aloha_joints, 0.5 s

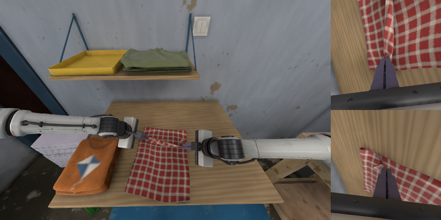R joints 79 50 -108 126 -146 51 7, 459 -101 886, 51 33 -79, -86 10 -51, 2. L joints 93 42 -119 110 53 -41 -13, 524 118 881, 46 -29 -84, -86 11 -50, 3. Torso joints 405. Base. Head 0 40. Camera 155 0 1383, 77 0 -64, 0 -100 0
[1.622, 0.735, -2.072, 1.920, 0.922, -0.716, -0.226, 0.02, 1.387, 0.866, -1.881, 2.191, -2.547, 0.898, 0.127, 0.01, 0.405, 0.000, 0.000, 0.000, -0.001, 0.700]

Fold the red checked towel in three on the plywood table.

[1.579, 0.735, -2.074, 1.914, 0.872, -0.708, -0.199, 0.02, 1.320, 0.855, -1.888, 2.169, -2.620, 0.888, 0.154, 0.00, 0.405, 0.000, 0.000, 0.000, -0.001, 0.700]
